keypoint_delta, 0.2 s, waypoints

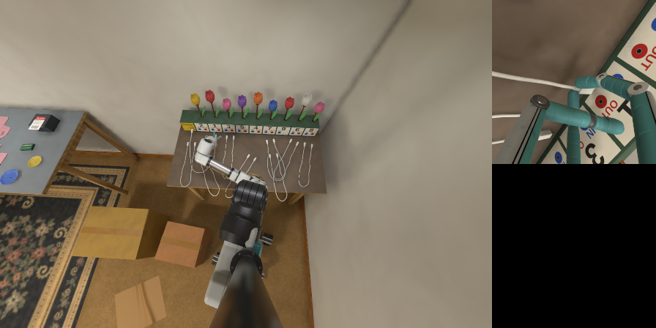R -222 1107 684, 3 77 64, 3 -64 77, 35, tips 0 54 154, 9 3 198, -8 4 199. Base. Head -72 66. Camera 1991, 0 92 40, 100 0 0

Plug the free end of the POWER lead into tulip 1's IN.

R474494524501490512500509489t500499499i489498496m512498496 B500500500
